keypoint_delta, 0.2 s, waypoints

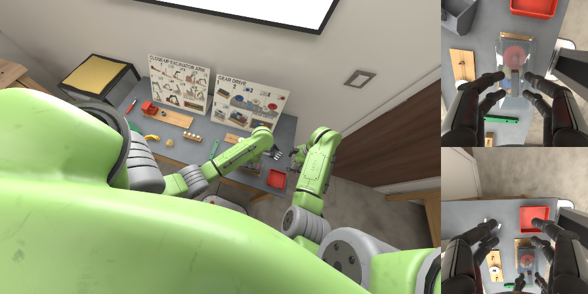R 367 712 238, 0 100 0, -34 0 -94, 58, tips 18 -37 147, 18 37 147, -18 37 147, -18 -37 147. L 158 752 263, 0 100 -1, -23 -1 -97, 32, tips 18 24 146, 18 -24 146, -18 -23 146, -18 23 147. Base. Camera 861, 0 91 42, 100 0 0

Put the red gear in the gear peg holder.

R500500500498500495501500504i500500500r500500500 L500505498501499508498499495t500496500i500504500m500505500r500495500 B500500500
